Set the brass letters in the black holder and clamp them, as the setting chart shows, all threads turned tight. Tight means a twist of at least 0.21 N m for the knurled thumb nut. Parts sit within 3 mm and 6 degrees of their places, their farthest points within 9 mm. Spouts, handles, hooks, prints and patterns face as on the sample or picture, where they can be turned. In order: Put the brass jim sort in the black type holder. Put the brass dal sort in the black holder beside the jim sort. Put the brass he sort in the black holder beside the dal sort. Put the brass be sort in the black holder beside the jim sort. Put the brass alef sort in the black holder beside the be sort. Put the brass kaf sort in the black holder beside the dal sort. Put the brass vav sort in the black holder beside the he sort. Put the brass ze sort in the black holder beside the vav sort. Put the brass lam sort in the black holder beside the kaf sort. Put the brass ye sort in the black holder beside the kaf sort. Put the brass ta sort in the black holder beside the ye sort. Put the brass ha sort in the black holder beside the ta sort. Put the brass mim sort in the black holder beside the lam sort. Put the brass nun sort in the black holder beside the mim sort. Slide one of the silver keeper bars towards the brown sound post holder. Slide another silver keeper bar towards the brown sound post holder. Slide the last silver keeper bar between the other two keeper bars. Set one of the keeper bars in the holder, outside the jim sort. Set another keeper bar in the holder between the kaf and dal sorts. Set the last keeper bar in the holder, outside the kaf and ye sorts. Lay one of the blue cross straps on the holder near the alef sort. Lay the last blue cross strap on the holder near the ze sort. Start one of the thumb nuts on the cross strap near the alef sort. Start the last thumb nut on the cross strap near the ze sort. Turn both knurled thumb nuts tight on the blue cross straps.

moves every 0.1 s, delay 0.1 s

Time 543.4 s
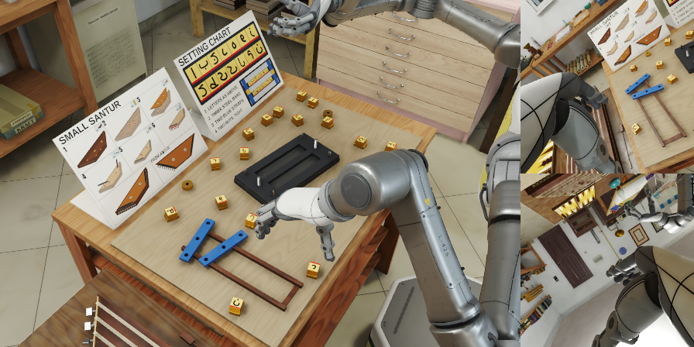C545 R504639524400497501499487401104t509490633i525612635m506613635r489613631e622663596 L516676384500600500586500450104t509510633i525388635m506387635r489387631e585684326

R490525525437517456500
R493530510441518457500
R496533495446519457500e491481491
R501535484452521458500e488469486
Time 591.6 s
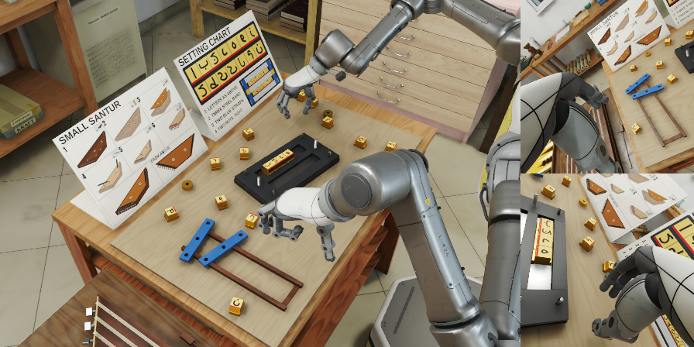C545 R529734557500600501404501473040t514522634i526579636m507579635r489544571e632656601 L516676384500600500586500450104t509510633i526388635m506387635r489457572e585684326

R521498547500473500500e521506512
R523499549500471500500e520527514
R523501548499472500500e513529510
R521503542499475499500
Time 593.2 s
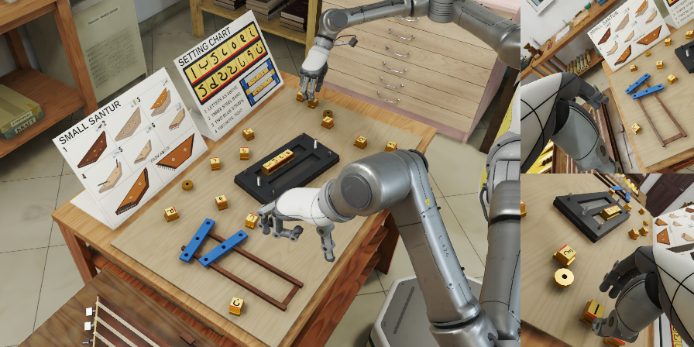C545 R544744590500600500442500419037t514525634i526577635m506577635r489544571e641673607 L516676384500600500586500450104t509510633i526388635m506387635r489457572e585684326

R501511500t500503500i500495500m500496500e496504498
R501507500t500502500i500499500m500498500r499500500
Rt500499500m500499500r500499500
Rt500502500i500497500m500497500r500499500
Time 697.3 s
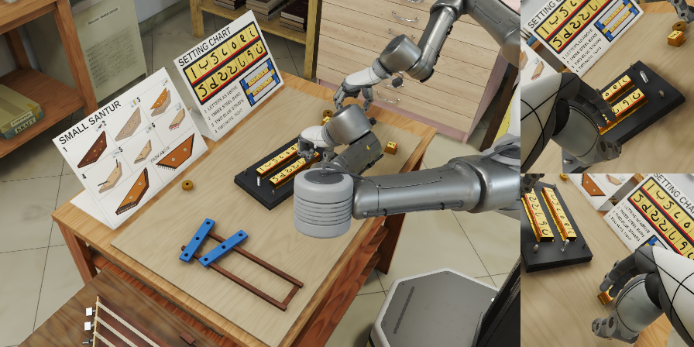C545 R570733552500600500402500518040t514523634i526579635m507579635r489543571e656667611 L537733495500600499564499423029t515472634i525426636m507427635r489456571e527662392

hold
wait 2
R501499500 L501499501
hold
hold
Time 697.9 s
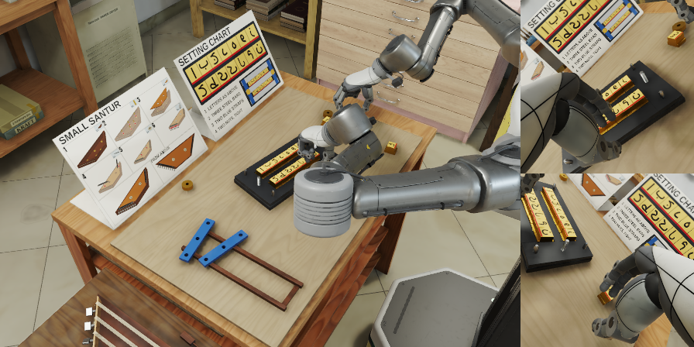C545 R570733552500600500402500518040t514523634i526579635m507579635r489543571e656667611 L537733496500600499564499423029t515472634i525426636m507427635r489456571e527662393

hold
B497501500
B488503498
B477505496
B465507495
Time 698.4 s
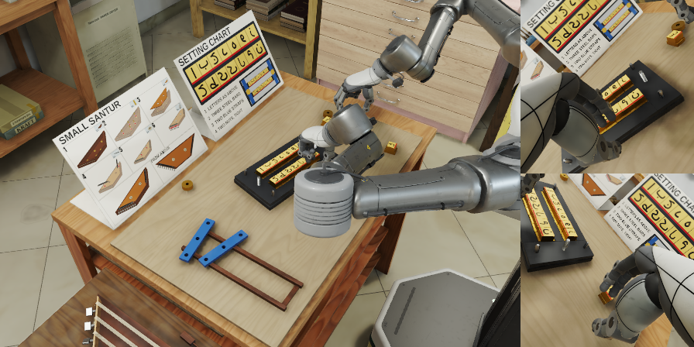C545 R572733550500600499402500519040t514523634i526579635m507579635r489543571e661667608 L539734494501600499564499423029t515472634i525426636m507427635r489456571e531662390

B455510493
B448512492
B442513491
B438514491
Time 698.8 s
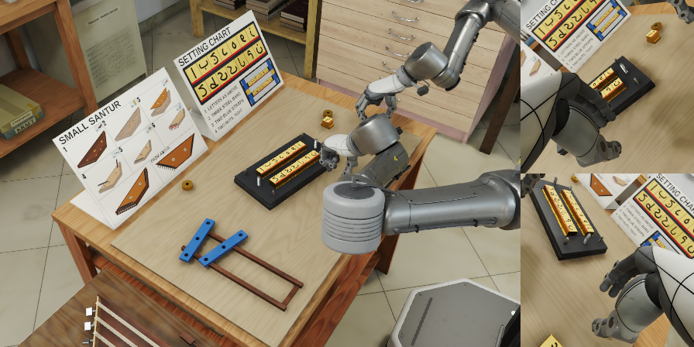C545 R593733535500600500402500521040t514523634i526579635m507579635r489543571e680667593 L558733480500600499562499421029t515472634i525426636m507427635r489456571e545662378

B437515490
B438514490
B440513491
B446512492
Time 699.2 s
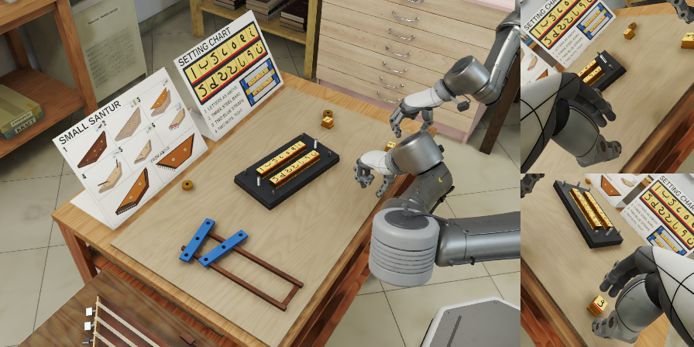C545 R615733518500600500403500524040t514523634i526579635m507579635r489543571e704667573 L579733464500600500560500420029t515472634i525426636m507427635r489456571e563662362

B453511492
B462509494
B473506496
B484503498
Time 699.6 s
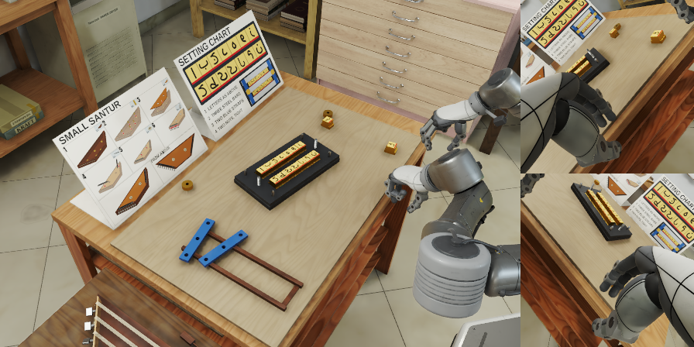C545 R628733508500600500403500526040t514523634i526579635m507579635r489543571e719667561 L591733455500600500558500419029t515472634i525426636m507427635r489456571e574662353

hold
hold
hold
hold
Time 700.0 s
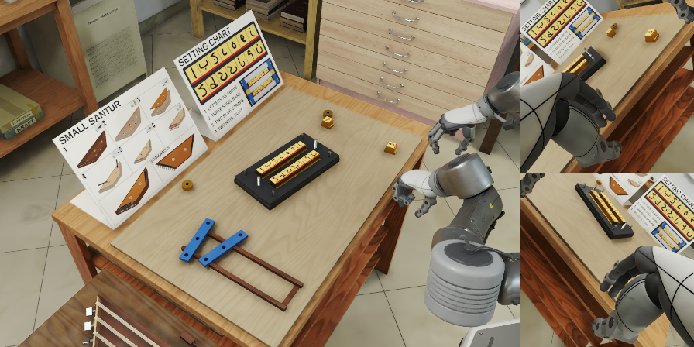C545 R630733507500600500403500526040t514523634i526579635m507579635r489543571e720667560 L593733454500600499558499418029t515472634i525426636m507427635r489456571e575662352

hold
hold
hold
hold
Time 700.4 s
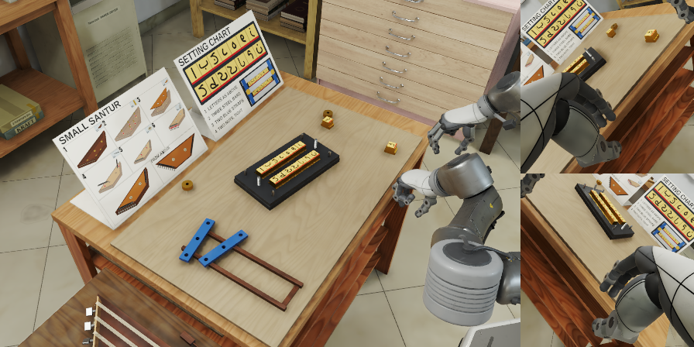C545 R630733507500600500403500526040t514523634i526579635m507579635r489543571e720667560 L593733453500600500558500418029t515472634i525426636m507427635r489456571e575662352

Lt500499500i500498500
Lt502490500i502481501m500489503r500501504
Lt507461493i503454494m500470505r499496528
Lt512438478i503437481m499437495r495458556
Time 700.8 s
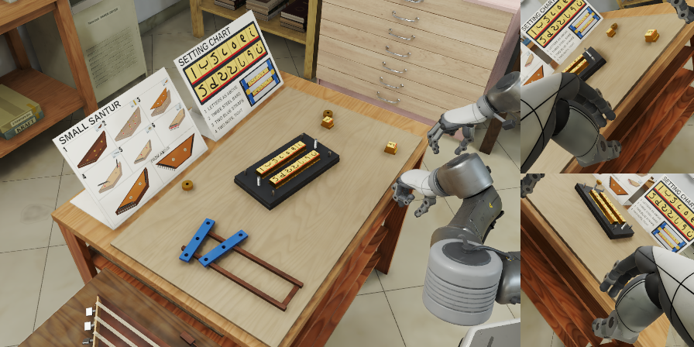C545 R630733507500600500403500526040t514523634i526579635m507579635r489543571e720667560 L593733453500600499558499418034t517460634i527405636m507414639r489458580e575662352

Lt513438470i501443471m498428479r492401539
Lt509458472i500468479m498443472r493394503
Lt504481484i500487489r497429476
Lt501495495i499499500m499491491
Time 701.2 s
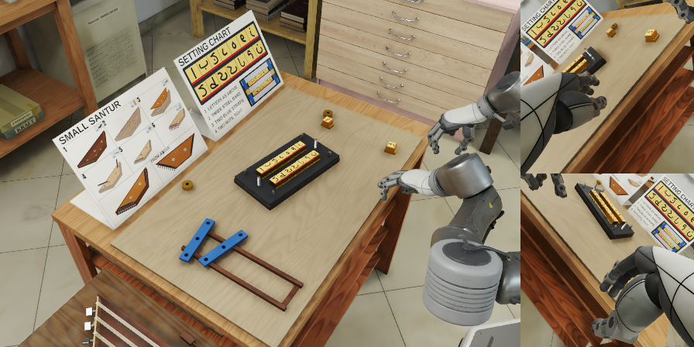C545 R630733507500600500403500526040t514523634i526579635m507579635r489543571e720667560 L593733453500600499558499418038t529399605i528350610m505341617r481356617e575662352

Lt499503501i494518515m499515511r500499500
Lt497518501i490552529m499568522r501537522
Lt495536493i492581524m501605493r505590513
Lt493551484i497579509m502592455r508603468
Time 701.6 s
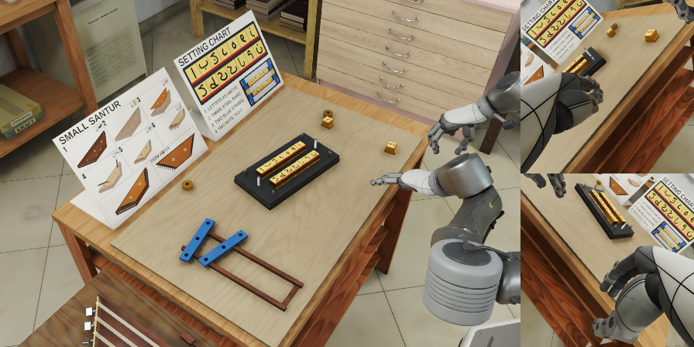C545 R630733507500600500403500526040t514523634i526579635m507579635r489543571e720667560 L593733453500600499558499418008t528406605i520381632m504383635r482368624e575662352

Li501552498m501547448r507569445
Lt499514485i500524496m500511471
Lt500503493i500507498m501501491
Lt500501497i500501500r500500494
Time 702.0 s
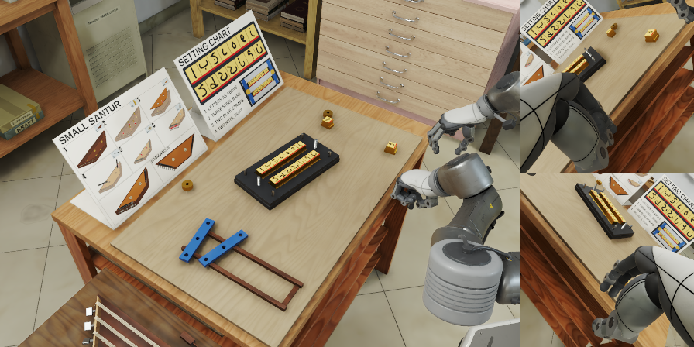C545 R630733507500600500403500526040t514523634i526579635m507579635r489543571e720667560 L593733453500600499558499418000t522451590i519447635m506453582r489457576e575662352

hold
R501502499e499504500 L501502499t500501499i500501500e500504501
R501507499e499509500 L501507499t500500499e500509501
R501512499e499513500 L501512500e500513501
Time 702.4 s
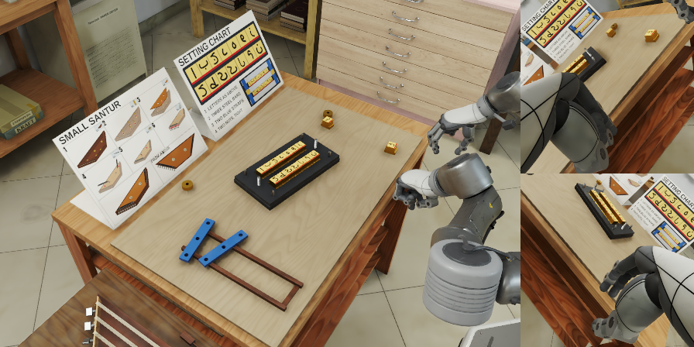C545 R630734507500600500403500526040t514523634i526579635m507579635r489543571e720668560 L593734453500600499558499418000t522452587i519448634m507453581r489457572e575664351

R501516500e499517500 L501516500e500517501
R501519500e499521500 L501519499e500521501
R501523500e499524500 L501523499e499524501
R501523499e498523500 L501523499e500523501
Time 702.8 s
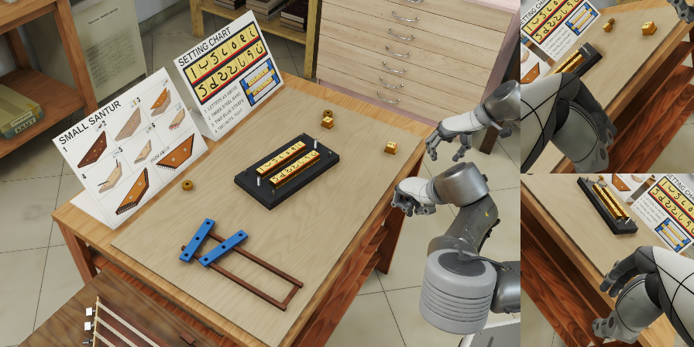C545 R630742507500600500403500526040t514523634i526579635m507579635r489543571e720677560 L593742453500600499558499418000t522452587i519448635m507453581r489457572e575672352

R500521499e498522500 L500522500e500522501
R500521499e499522500 L500521500e500523501
R501522500e499524500 L501522499e500524501
R501520500e499521500 L501520499e500521501
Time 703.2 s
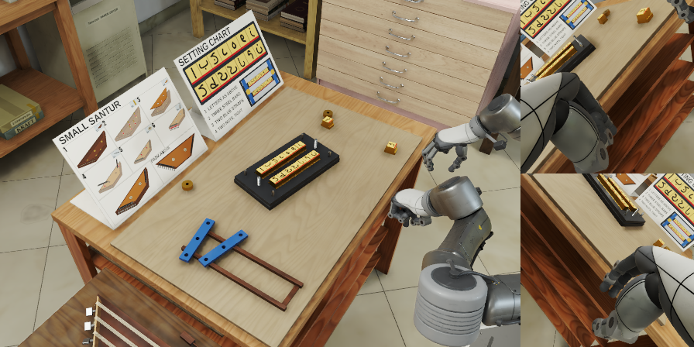C545 R630752507500600500403500526040t514523634i526579635m507579635r489543571e720687560 L593752453500600499558499418000t522452587i519448635m507453581r489457572e575682352

R501518499e499519500 L501518500e500519501
R501519499e499521500 L501519500e500521501
R501520500e499523500 L501521499e500522501
R500518500e499520500 L501518499e500519501
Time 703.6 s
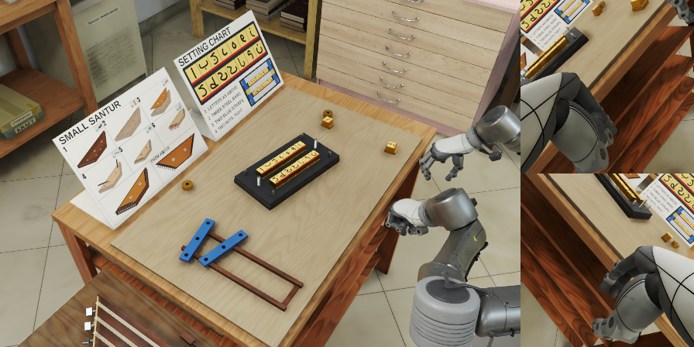C545 R630762507500600500403500526040t514523634i526579635m507579635r489543571e720696560 L593762453500600499558499418000t522452587i519448635m507453581r489457572e575691352

R500519499e499519500 L501518500e500520501
R501521499e499522500 L501521500e500523501
R501521499e500523500 L500522499e500523501
R501521500e500523500 L500521499e500522500
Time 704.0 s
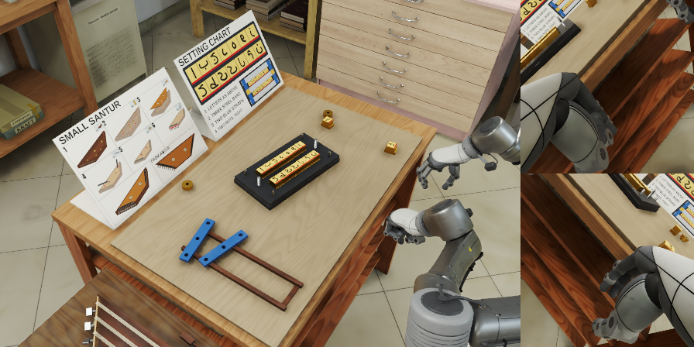C545 R630770507500600500403500526040t514523634i526579635m507579635r489543571e720705560 L593770453500600499558499418000t522452587i519448635m507453581r489457572e575700352

R501521500e499522500 L501521499e500522501
R501519500e499520500 L501519500e500521501
R501519499e499520500 L501518500e500521501
R501521499e499522500 L501520500e500522501
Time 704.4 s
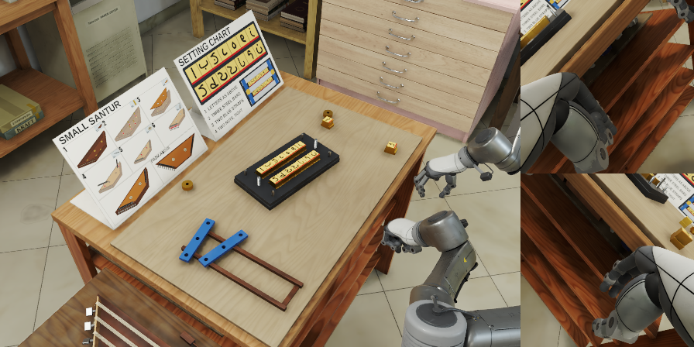C545 R630779507500600500403500526040t514523634i526579635m507579635r489543571e720714560 L593779453500600499558499418000t522452587i519448635m507453581r489457572e575709352

R500521499e499523500 L501521499e500522501
R500521500e499523500 L500522499e500523501
R501518500e499520500 L500519499e500520500
R501517499e499518500 L501517500e500518501
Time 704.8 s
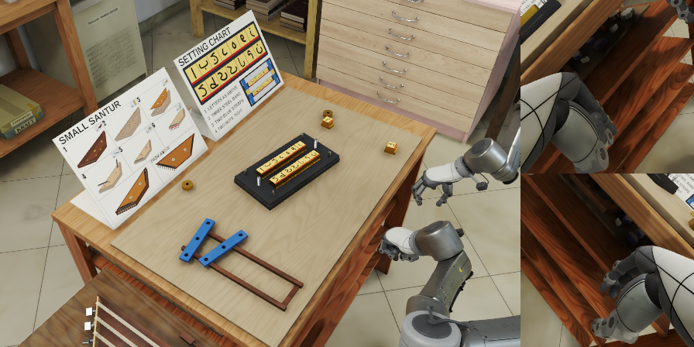C545 R630789507500600500403500526040t514523634i526579635m507579635r489543571e720723560 L593789453500600499558499419000t522452587i519448635m507453581r489457572e575718352

R501518499e499520500 L501518500e500520501
R500518500e500520500 L501518500e500520501
R500515500e500517500 L500515500e500517500
R501510500e500512500 L501510499e500512500
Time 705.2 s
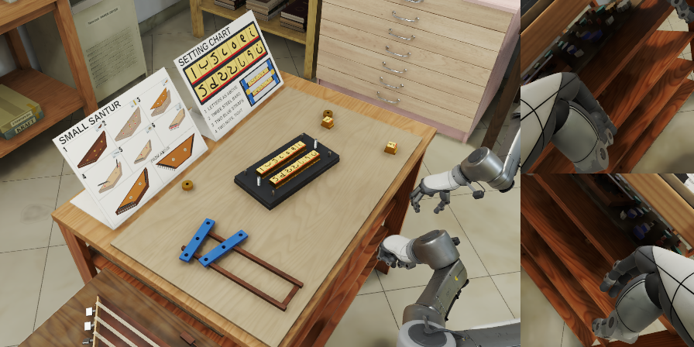C545 R630797507500600500403500526040t514523634i526579635m507579635r489543571e720731560 L593797453500600499558499419000t522452587i519448635m507453581r489457572e575726352

R501505499e500507500 L501505499e500507500
hold
hold
hold
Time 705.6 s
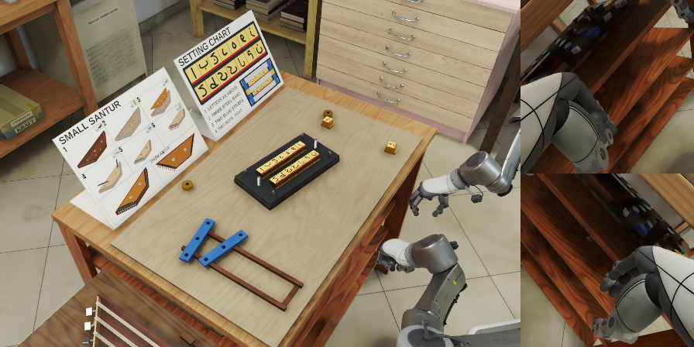C545 R630799507500600500403500526040t514523634i526579635m507579635r489543571e720732560 L593799453500600499558499418000t522452587i519448635m507453581r489457572e575728351

hold
R501504501500501501500 L500502500501499501500
R500510502501501503500 L499504500503498502500
R499522506502502506500 L498510500505497504500
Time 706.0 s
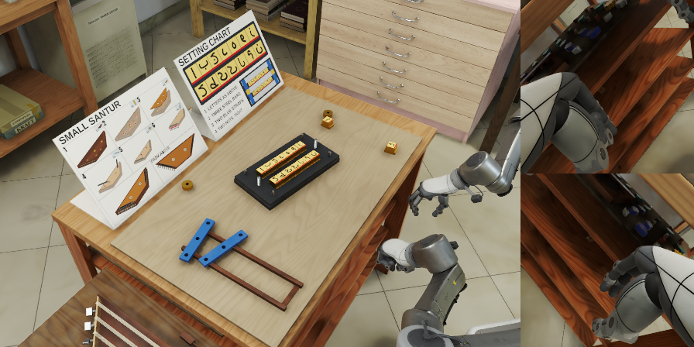C545 R630801507498600500404498527040t514523634i526579635m507579635r489543571e721735560 L593800454499600501559502419000t522452587i519448635m507453581r489457572e575729351

R499534509503504509500 L496516501508495506500
R499545511504505512500 L495521501510493508500
R498550512505506514500e512558495 L494524501511492509500
R498553512505506515500e514557492 L494525501511492510500
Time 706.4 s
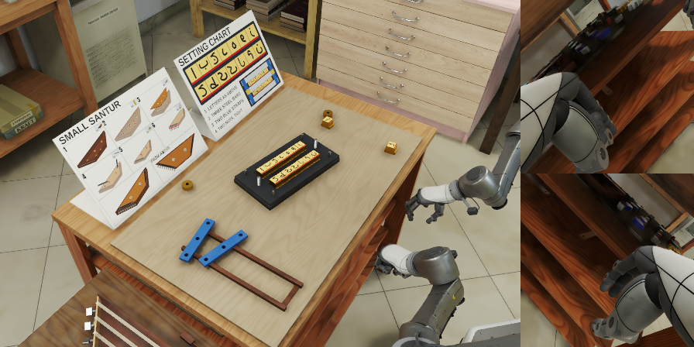C545 R629815512485599506407484532041t514523634i526579635m507580635r489543571e725755559 L591807454489599512564516425000t522452587i519448635m507453581r489457572e575744350

R499553512505506515500e514556488 L494525501511491511500
R499549511505505513500 L495525502511491511500
R499541509505504511500 L495525502510492511500
R500527506503503508500 L495526502510492512500e508540509
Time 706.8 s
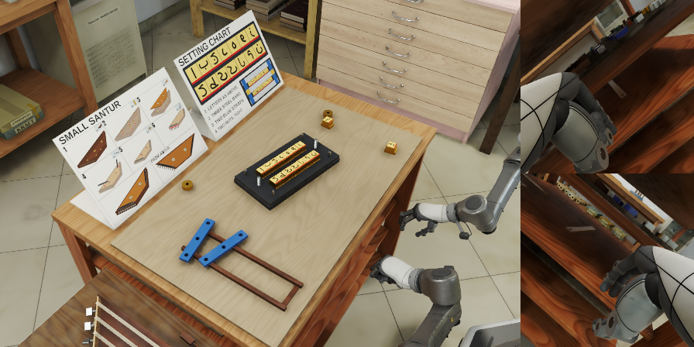C545 R627839517465592516416462537041t514523634i526579635m507580635r489543571e731776554 L587818456470592526569540440000t522452587i519448635m507453581r489457572e577762352

R500515503502502504500 L495526502510492512500
R500506501501501502500 L494525502509491512500
L494525502509491512500
L496523502508493512500e512532514
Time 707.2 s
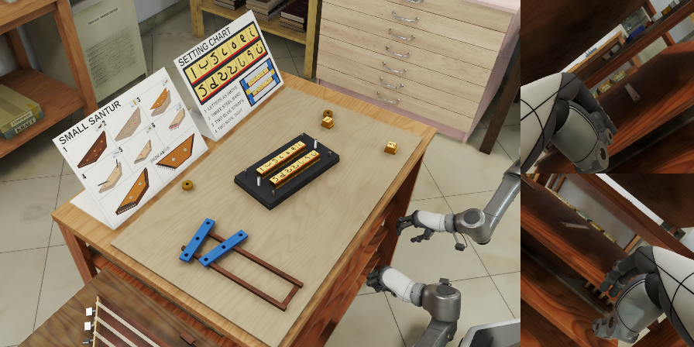C545 R627843518462591518418458538041t514523634i526579635m507580635r489543571e732781552 L583829457451581533567559455000t522452587i519448635m507453581r489457572e582779357

L497520502506494510500e510525514
L497513502504495507500
L499507501502497504500
L500502500501499502500
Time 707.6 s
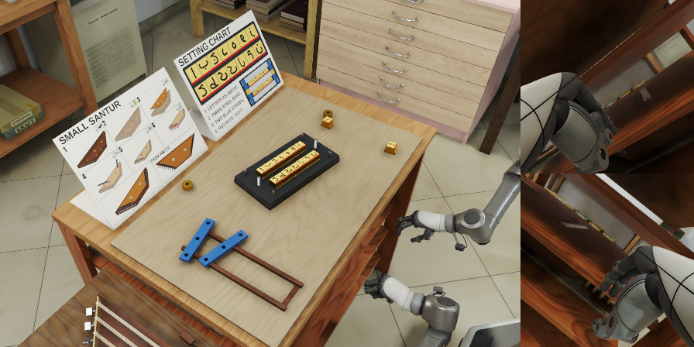C545 R626843518462591518418458538041t514523634i526579635m507580635r489543571e732781552 L582835458441573535563569464000t522452587i519448635m507453581r489457572e586787361

L500500499
R500500500
hold
hold
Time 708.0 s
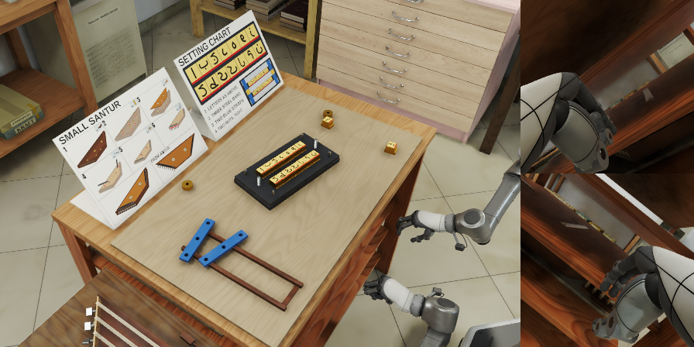C545 R626843519462591518418458538041t514523634i526579635m507580635r489543571e732781552 L582835458440572535562570464000t522452587i519448635m507453581r489457572e586788361

R499498499500498500500
R498497499500496501500
R495495498501492502500e500492503
R492494497501489503500e500490504
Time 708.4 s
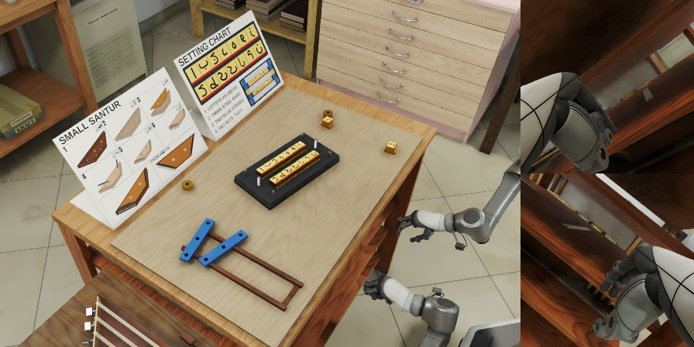C545 R626842518460590516417457535041t514523634i526579635m507580635r489543571e732779553 L582835458440572535562570464000t522452587i519448635m507453581r489457572e586787361

R490493496501486504500e502490504
R489492496501484505500e504491504
R490492497501484504500
R491493497500486503500
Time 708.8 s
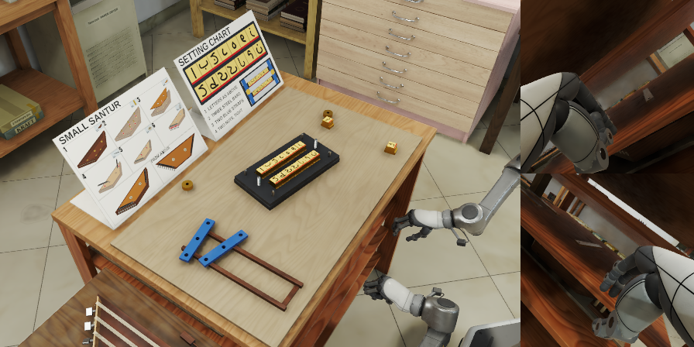C545 R620839516452587508414451513041t514523634i526579635m507580635r489543571e733775555 L582835458440572535562569464000t522452587i519448635m507453581r489457572e586787361

R494495497500490503500
R497497499500495502500
hold
hold
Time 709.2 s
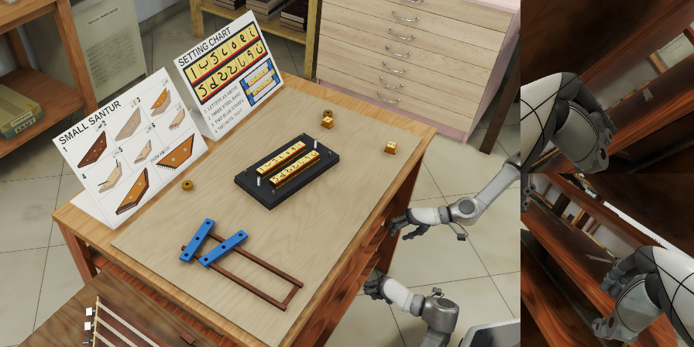C545 R618838515449586503414449505041t514523634i526579635m507580635r489543571e735775555 L582835458440572535562569464000t522452587i519448635m507453581r489457572e586787361

hold
R500499499500499500500 L498500502
L496501505
L491502510500501500500
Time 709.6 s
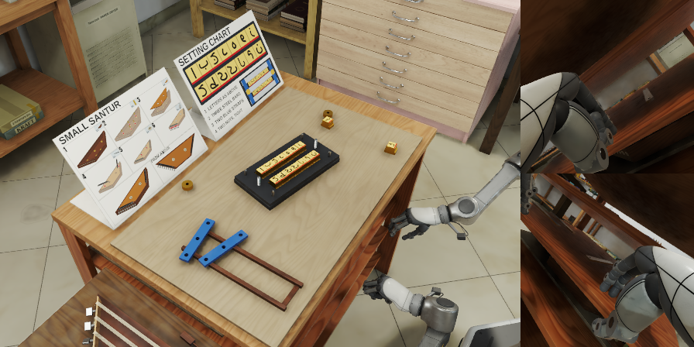C545 R618838515449586503414449504041t514523634i526579635m507580635r489543571e735775555 L581836459440572535562569464000t522452587i519448635m507453581r489457572e586788362

L486504515500502500500
R500499500 L481506520500503500500e496494513
L478507524500503500500e496493516
L475506527500503500500e497495518
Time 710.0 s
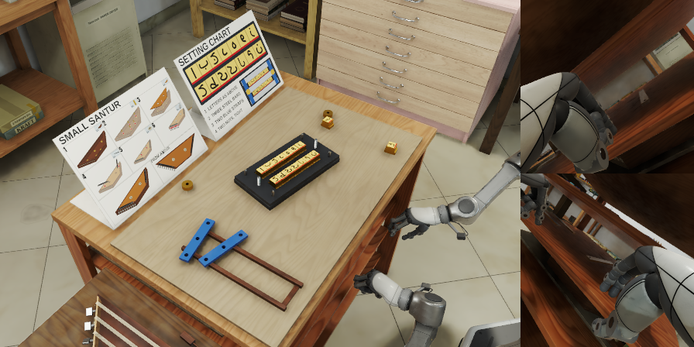C545 R618838516449586503414449504041t514523634i526579635m507580635r489543571e735775555 L571839470441572537561569461000t522452587i519448635m507453581r489457572e585786367

L473506528500503500500e498496519
L471506531501503500500e499496522
L470505533501503500500e500497525
L470503534e501497527
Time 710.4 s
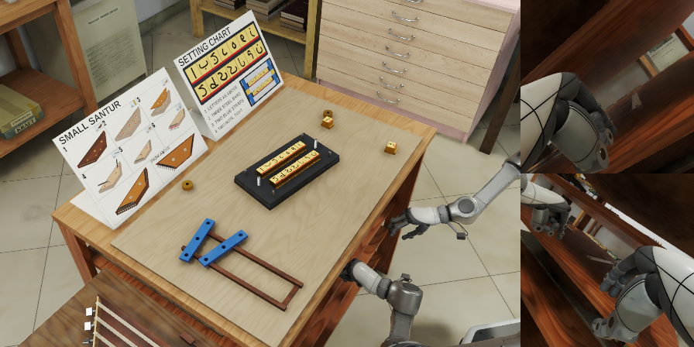C545 R618838515449586503414449504041t514523634i526579635m507580635r489543571e735775555 L560842482442572539559570460000t522452587i519448635m507453581r489457572e584784376

L470502532e503498527
L472500530500501500500e504498527
L475499528e505499526
L476498528e506500527
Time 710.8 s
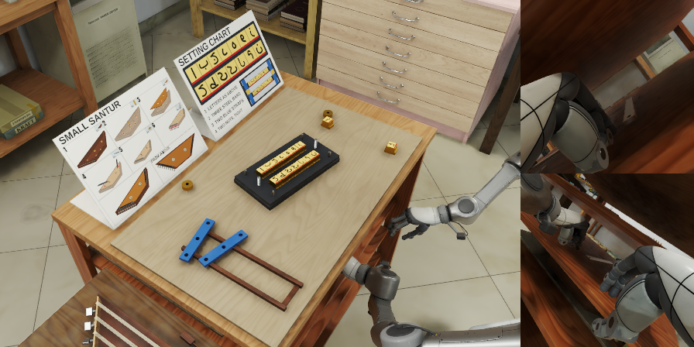C545 R618838515449586503414449504041t514523634i526579635m507580635r489543571e735775555 L548843495443572540559570459000t522452587i519448635m507453581r489457572e586783388

L476499527e508501528
L479499523e509502525
L483499518e509503522
L489498512e506501516
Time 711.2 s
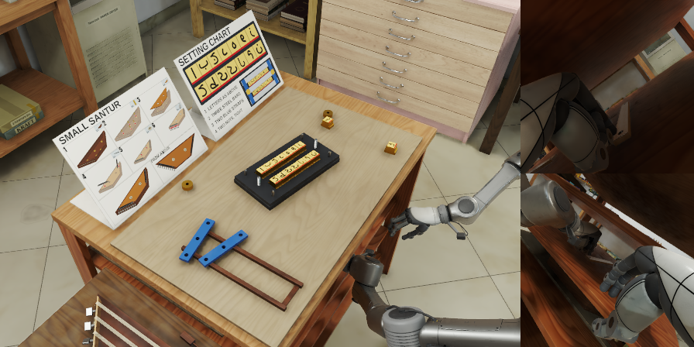C545 R618838516449586503414449504041t514523634i526579635m507580635r489543571e735775555 L538843506443572540559570459000t522452587i519448635m507453581r489457572e589784398

L494498507
hold
hold
hold
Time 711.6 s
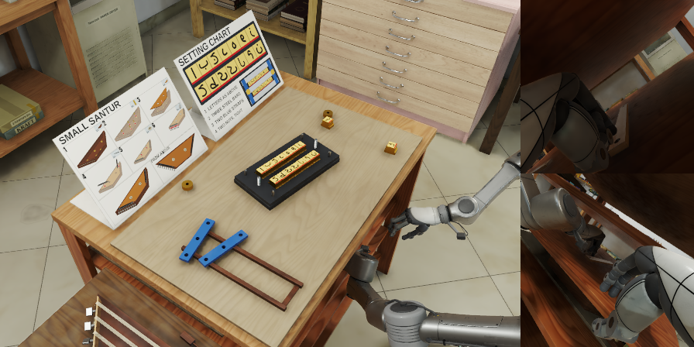C545 R618838515449586503414449504041t514523634i526579635m507580635r489543571e735775555 L537843508443572540559570459000t522452587i519448635m507453581r489457572e590783400

L502501498
L503502498
L503502498
L502502498
L501503499
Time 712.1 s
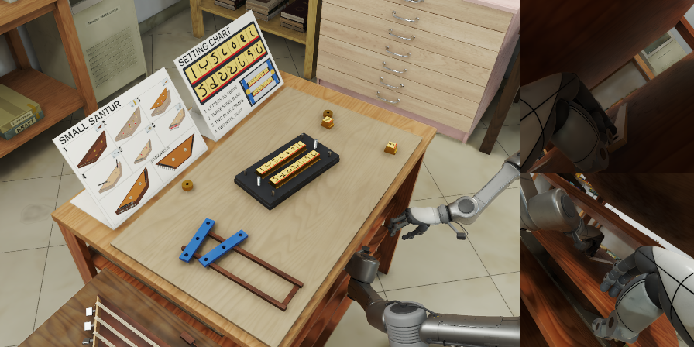C545 R618838516449586503414449504041t514523634i526579635m507580635r489543571e735775555 L538844507443572540559570459000t522452587i519448635m507453581r489457572e590784400

L500503499
L500502499
L500501499i500501500
hold
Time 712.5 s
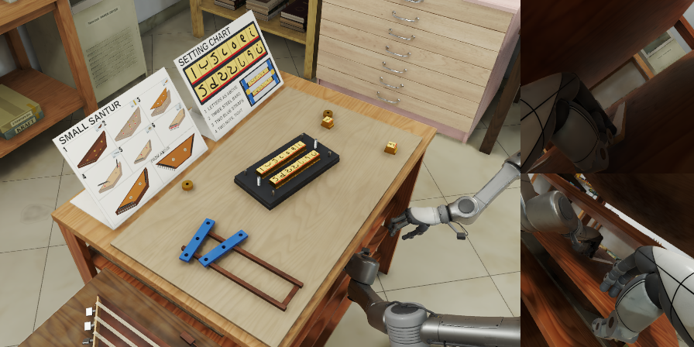C545 R618838515449586503414449504041t514523634i526579635m507580635r489543571e735775555 L538845507443572540559570459000t522452587i519448635m507453581r489457572e591785400

hold
R503499501500501499500 L502501500
R508499503 L505501500
R518499507500503497500 L510500502500501500500
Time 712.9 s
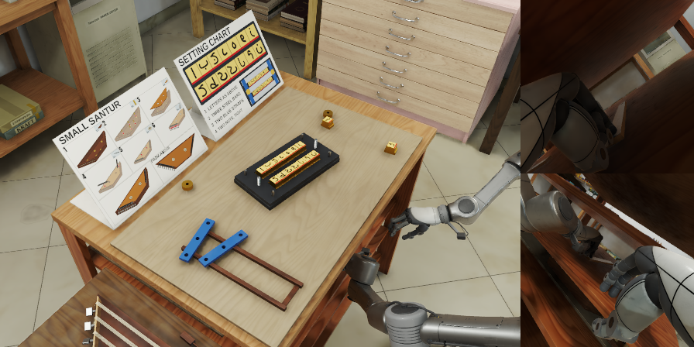C545 R620838516450586503414450505041t514523634i526579635m507580635r489543571e736774555 L539845507443572540559570459000t522452587i519448635m507453581r489457572e591785400

R527499510500504496500 L515500504500503500500
R534498513500506495500e522482505 L520500505500503499500
R540499515499507494500e525477505 L523500505500503499500
R543499516499507493500 L525500505500504500500
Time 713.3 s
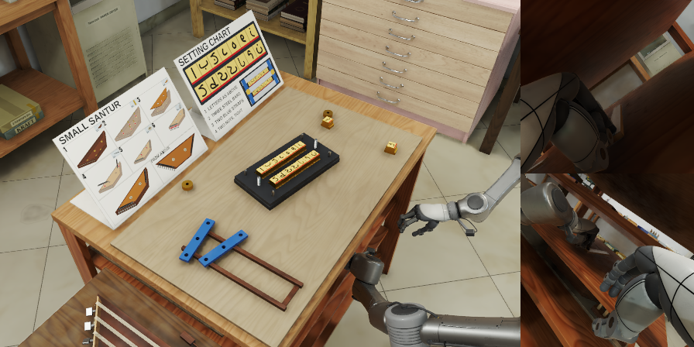C545 R634838522456590506411456513041t514523634i526579635m507580635r489543571e746766557 L546845510445572542558570457000t522452587i518447635m507453581r489457572e591786400

R543499516499507493500 L525500505500504500500
R543499516499507493500 L525500506500504500500i500503499
R543499516499507493500 L524500506500504500500e502501505
R543499517498507493500 L524500506500503500500e502500505
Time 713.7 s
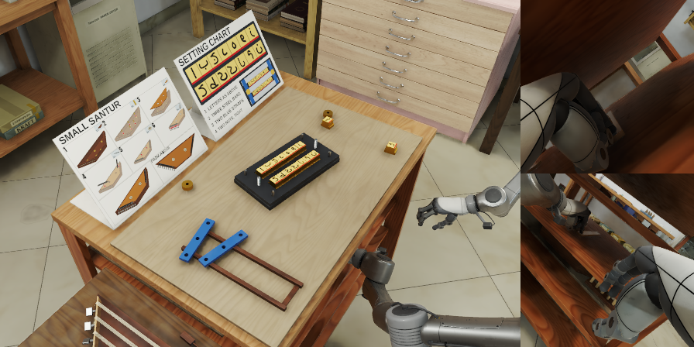C545 R651838528465593508409464522041t514523634i526579635m507580635r489543571e760757557 L555845512446572545555570454000t522452587i518447635m507453581r489457572e592786400

R542498517498507493500 L525500506500503500500i500504499e503502505
R543499517498507493500 L525500506500504500500
R543499517498507493500e523471494 L525500506500504499500
R543499517498507493500 L524500506500504499500i501505498
